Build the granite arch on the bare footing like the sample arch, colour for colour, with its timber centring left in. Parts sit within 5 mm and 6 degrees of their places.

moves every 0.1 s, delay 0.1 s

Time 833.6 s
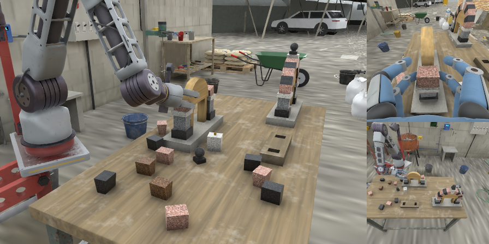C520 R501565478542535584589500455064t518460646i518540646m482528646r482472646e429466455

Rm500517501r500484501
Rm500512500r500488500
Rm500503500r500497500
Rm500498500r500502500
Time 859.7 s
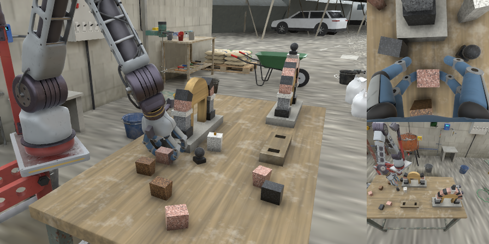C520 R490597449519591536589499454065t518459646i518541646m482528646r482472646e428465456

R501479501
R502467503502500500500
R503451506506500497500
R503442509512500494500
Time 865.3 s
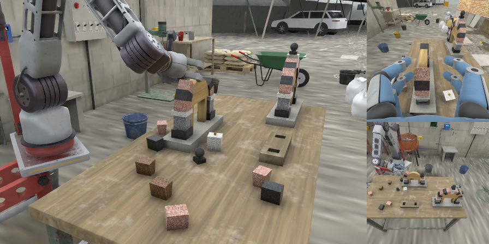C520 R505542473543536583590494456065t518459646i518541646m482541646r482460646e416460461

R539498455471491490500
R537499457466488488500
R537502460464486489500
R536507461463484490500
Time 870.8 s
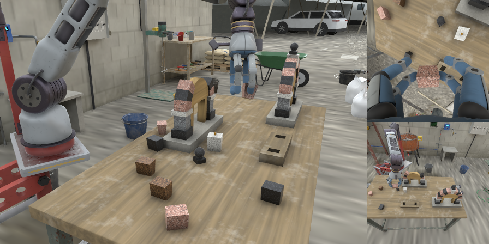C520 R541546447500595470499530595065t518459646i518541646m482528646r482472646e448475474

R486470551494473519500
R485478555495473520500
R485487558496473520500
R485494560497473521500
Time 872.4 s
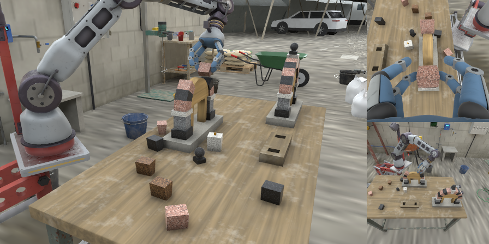C520 R521545518473580446410500544065t518459646i518541646m482528646r482472646e452484513

hold
R500499500
hold
R500501500501500500500
R499506499
R499510499501500501500
R499511499501500501500
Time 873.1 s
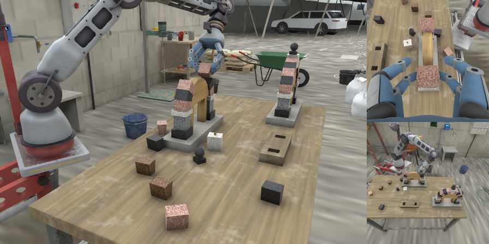C520 R521546518473580446410500544065t518459646i518541646m482528646r482472646e452483513

R500511499
R500509499
R500508500
R500506500
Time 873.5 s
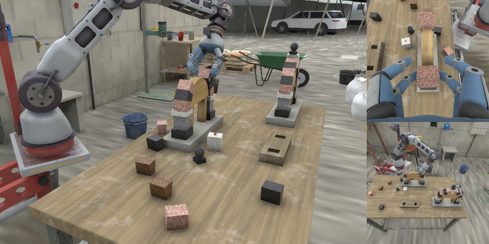C520 R521551517472580447410499544065t518459646i518541646m482528646r482472646e453484513

R500505500
R500504500
hold
R500501500
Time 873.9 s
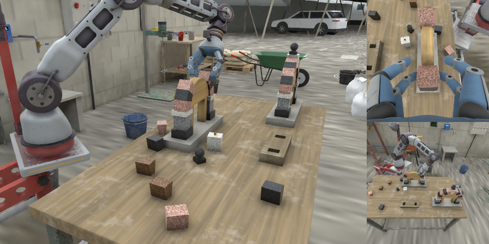C520 R521553517472580447410499544065t518459646i518541646m482528646r482472645e453484513

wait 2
Rm500514500r500486500
Rm500515500r500485500
Rm500516501r500483501
Rm500512500r500488500
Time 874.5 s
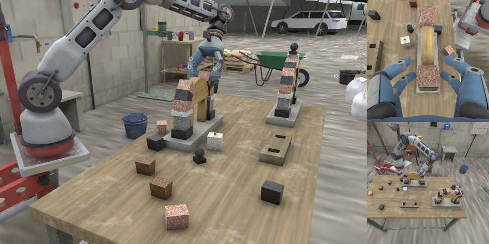C520 R521553517473580447410499544065t518459646i518541646m482538646r482462646e453484513

Rm500503500r500497500
Rm500498500r500502500
hold
hold
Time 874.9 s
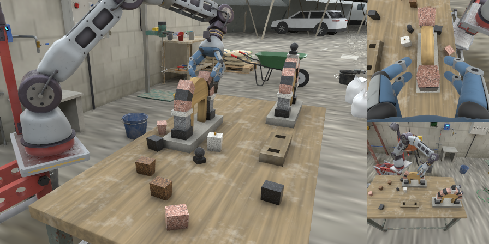C520 R521553517472580447410499544065t518459646i518541646m482543646r482456646e453484513

Rr500502500
hold
Rm500499500
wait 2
R500497501m500499500
R501491502
R503482505
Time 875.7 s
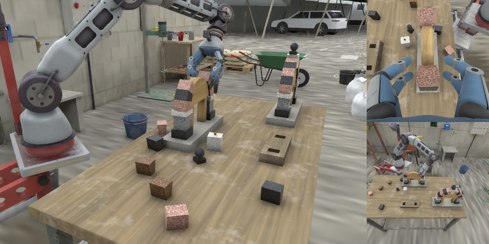C520 R521552518472580447410499544065t518459646i518541646m482541646r482459646e453484513

R504474507
R506470505
R508471497
R510480480
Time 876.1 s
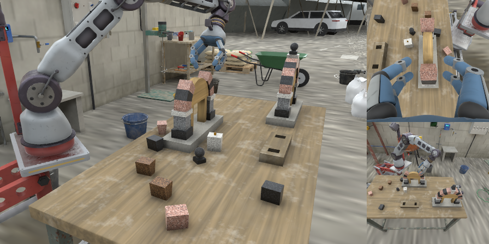C520 R522542519473580447410499544065t518459646i518541646m482541646r482459646e454485514

R512490464
R515497448
R517499440500501500500
R518499435
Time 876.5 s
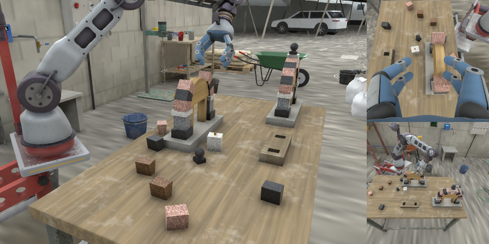C520 R528538504472580447411498545065t518459646i518541646m482541646r482459646e455484508

R518500435500501499500
R518500434500501499500
R518501434
R519504435500501499500
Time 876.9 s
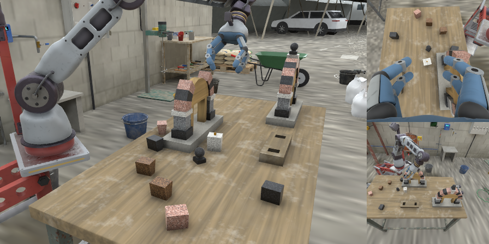C520 R535538477472581448411499546065t518459646i518541646m482541646r482459646e459484496

R518508436
R518512436500501499500
R517517437
R517524439500501500500
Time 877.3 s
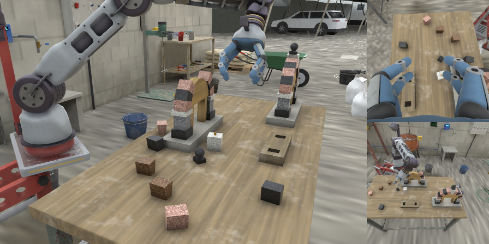C520 R542541451472581449412499548065t518459646i518541646m482541646r482459646e464489484

R516530441500501500500
R516535444500501499500
R515538447500501499500
R514542450500501499500
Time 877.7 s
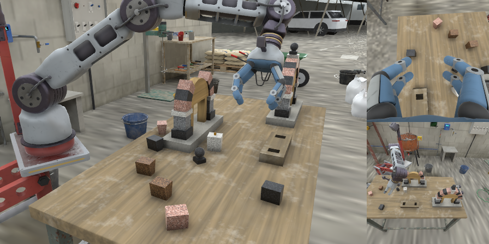C520 R548554428471582450413499549065t518459646i518541646m482541646r482459646e472499472

R513546451
R512546454500501499500
R510546458
R507541467
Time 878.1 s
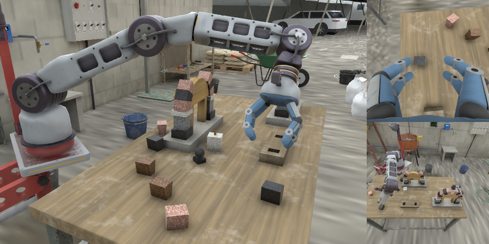C520 R553572408471582451414499551065t518459646i518541646m482541646r482459646e479515461

R505534475
R503524485
R501515492
R500506498
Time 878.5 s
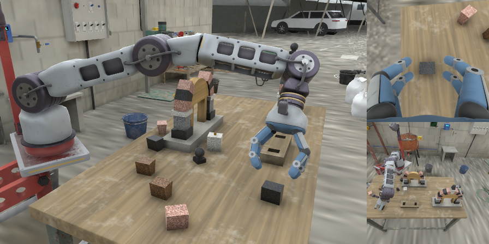C520 R555585399471582451414500551065t518459646i518541646m482541646r482459646e482527455

R500503499
hold
hold
hold
R499505498
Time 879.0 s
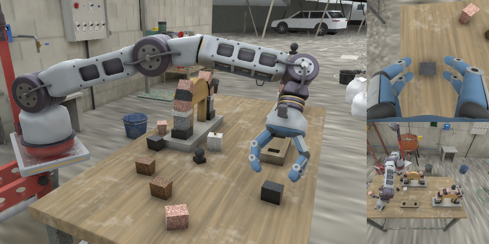C520 R555586399471582451414500551065t518459646i518541646m482541646r482459646e482527455

R497511496
R496517494
R496518494
R497518495
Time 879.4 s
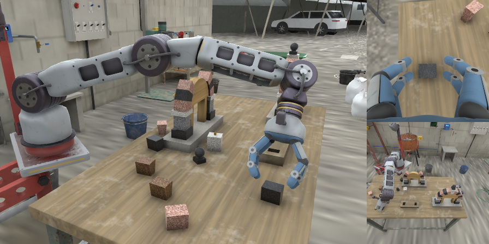C520 R554590397471582451414500551065t518459646i518541646m482541646r482459646e482527454

R498515496
R498511497
R499508498
hold
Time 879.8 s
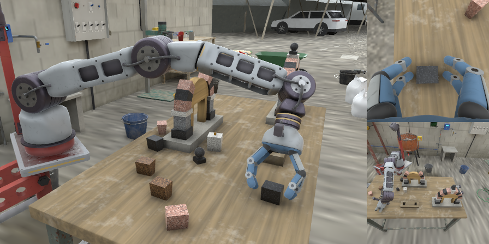C520 R553596395471582451414500551065t518459646i518541646m482541646r482459646e482528453

R500502500
hold
hold
Rm500488501r500512501
Rm500486500
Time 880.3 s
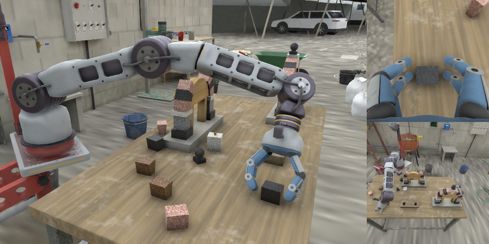C520 R553597395471582451414500551065t518459646i518541646m482541646r482459646e482528453

Rm500482497r500518497
Rm500483496r500517496
Rm500483495r500517495
Rm500483495r500517495
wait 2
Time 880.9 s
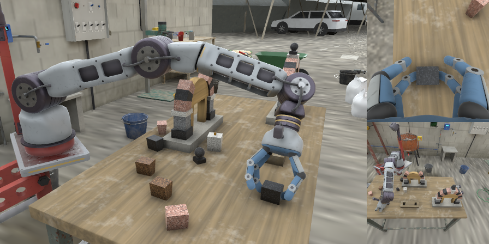C520 R553597395471582451414500551065t518459646i518541646m482527646r482471646e482528453

hold
R500495500
R499489501
R497476505
R495465511
R491451520502500499500
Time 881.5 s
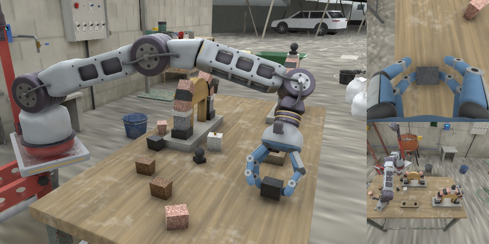C520 R552593396471582451414500551065t518459646i518541646m482527646r482471646e481525453

R487444526504500498500
R483439530506500497500
R482442533507499497500
R480445537509499496500
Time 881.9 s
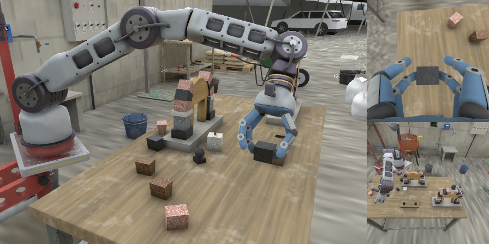C520 R548572406473585454414500550065t518459646i518541646m482527646r482471646e474506458

R478448540510499495500
R476453543511499495500
R475459548511499495500
R473467552511499495500
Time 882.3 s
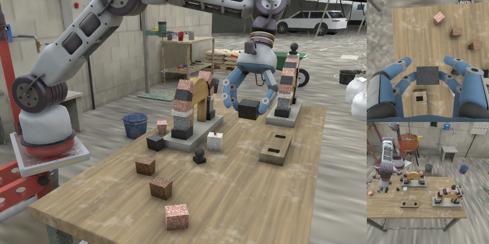C520 R539551422480592465413499549065t518459646i518541646m482527646r482471646e460486465

R470473554510499495500
R469480557510499495500
R469485558511499495500
R469490559511499494500
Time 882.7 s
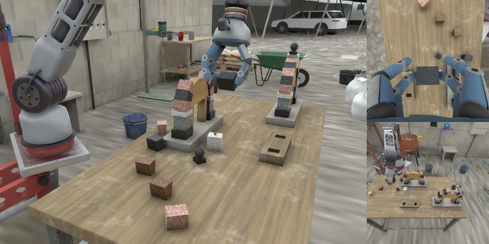C520 R528540444488597478412499547065t518459646i518541646m482527646r482471646e443471473

R468494559510499495500
R468497560509499495500
R469499559508499496500
R472502552506499497500
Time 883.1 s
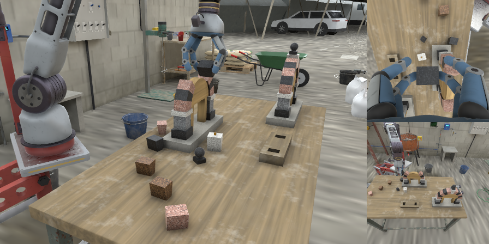C520 R516537468495599491411500545065t518459646i518541646m482527646r482471646e425461479

R476506541
R484511525502500500500
R491513512
R497512503
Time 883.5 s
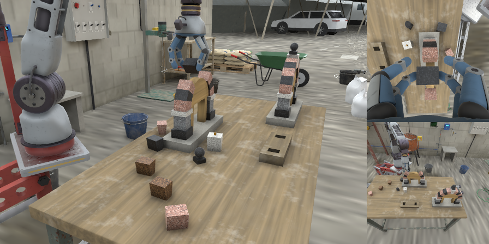C520 R506539486498600496410501544065t518459646i518541646m482527646r482471646e414457483

R499507501
R500503499
hold
hold
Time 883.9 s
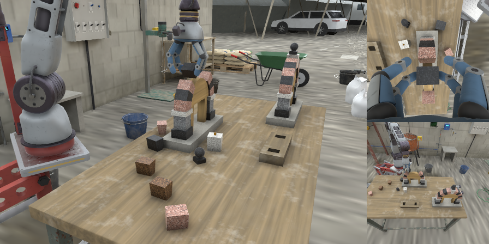C520 R505543487498600496410500545065t518459646i518541646m482527646r482471646e415457483

hold
R499504499
R499508499501500500500
R499511498
R500510498
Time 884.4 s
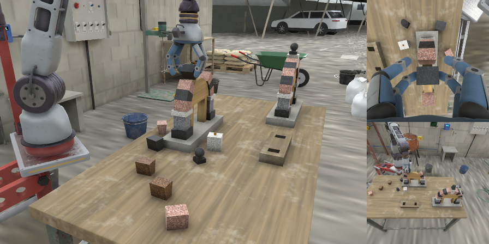C520 R505545486498600497410500545065t518459646i518541646m482527646r482471646e415457483

R499510498
R499509498
R499507498
R500505499
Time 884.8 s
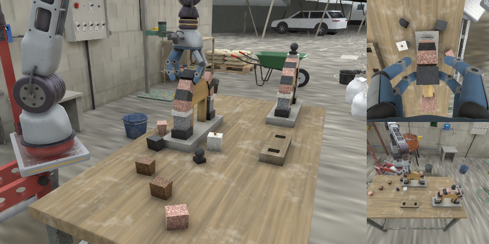C520 R505549485498600497410499545065t518459646i518541646m482527646r482471646e416458483

R500504499
R500503500
hold
hold
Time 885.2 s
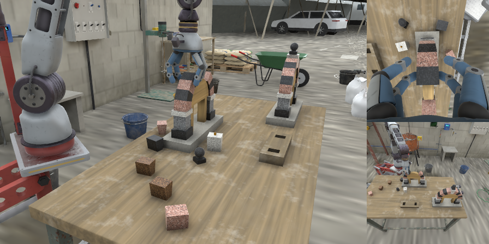C520 R505550485498600497410500545065t518459646i518541646m482527646r482471646e416458483

hold
Rm500514500r500486500
Rm500515500r500485500
Rm500517501r500483501
Rm500512500r500489500
Rm500503500r500498500
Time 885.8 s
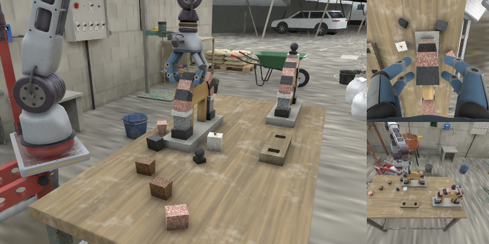C520 R505551485498600497410500545065t518459646i518541646m482540646r482459646e416458483

Rm500499500r500503500
Rm500497500
hold
hold
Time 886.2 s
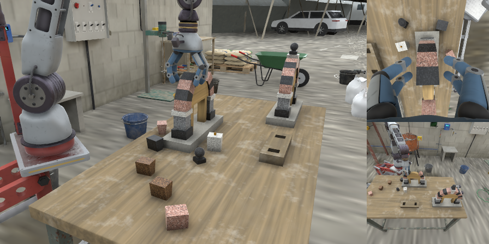C520 R505551485498600497410500545065t518459646i518541646m482542646r482458646e416458483

R500497500m500498500r500502500
R500492500
R500482500
R500476499
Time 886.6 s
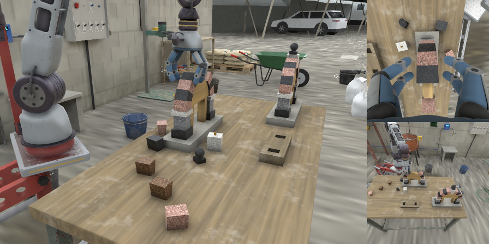C520 R504549485498600497410499545065t518459646i518541646m482541646r482459646e416458483

R496474497
R490478493
R477485484501501499500
R465495476501503499500
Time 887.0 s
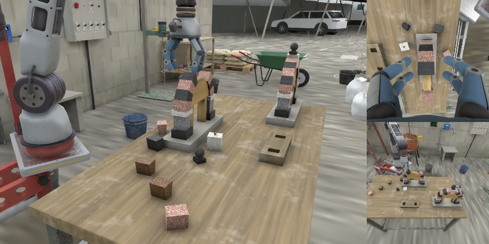C520 R502539483498600497410500545065t518459646i518541646m482540646r482459646e412456483

R461506475500505500500
R466518477500506500500
R472533480500507500500
R475546483500507500500
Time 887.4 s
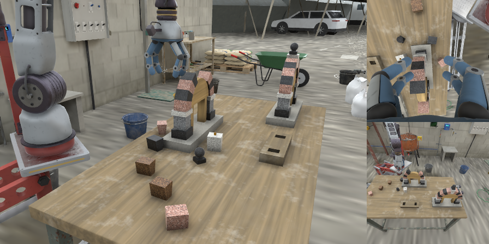C520 R488543473499600499414500551065t518459646i518541646m482540646r482459646e398454481

R479557486500508500500
R481560488501508500500
R484560490501508499500
R487557491500507499500
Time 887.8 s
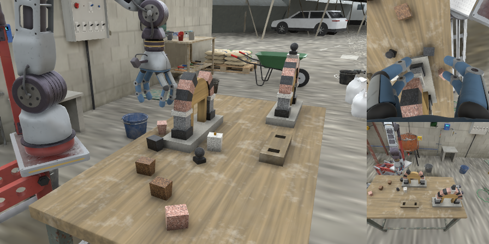C520 R479566468499600500420499560065t518459646i518541646m482540646r482459646e399454480

R490550494500505500500
R494541496500503500500
R496527498
R498517499
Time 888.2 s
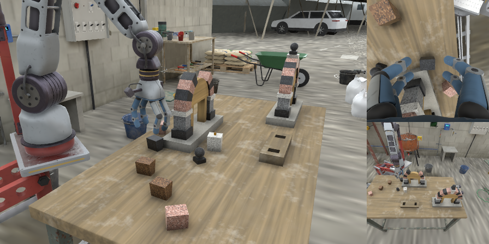C520 R476585466500600500424500565065t518459646i518541646m482540646r482459646e408456478

hold
R500503500
hold
R500500500
hold
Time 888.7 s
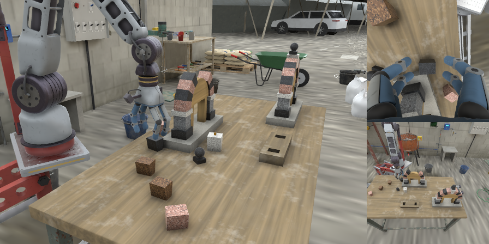C520 R475588465500600500424500565065t518459646i518541646m482540646r482459646e411456477

R500503500
R501509500
R501515500500499500500
R501518500
R500517500500499499500
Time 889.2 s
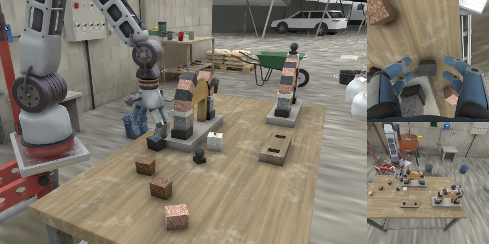C520 R476591465500600500424500565065t518459646i518541646m482540646r482459646e414457476

R500516500
R500513500
R500510500
R500505500
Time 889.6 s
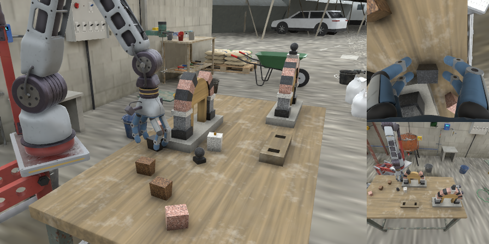C520 R476597465501600500423501564065t518459646i518541646m482540646r482459646e419459475

R500502500
hold
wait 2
Rm500488501r500512501
Rm500487500r500514500
